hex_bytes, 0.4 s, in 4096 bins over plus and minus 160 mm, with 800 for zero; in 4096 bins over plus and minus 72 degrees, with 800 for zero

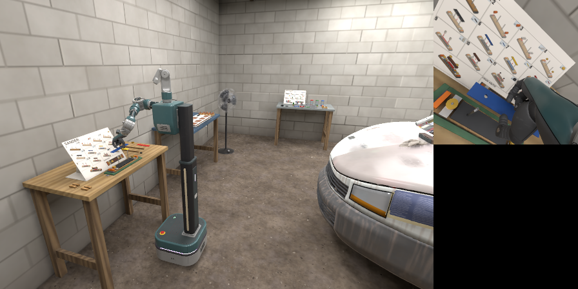R -751 625 1680, 0 100 -1, -95 0 30, 15, tips 17 26 107, 17 66 108, 6 45 63, -10 42 56, -22 42 51. Base. Camera 768, 0 33 94, 100 0 0

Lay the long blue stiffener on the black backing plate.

8017F28B680080180DFFF8008008008008008008008008008008008008008008007FC7FF7FF
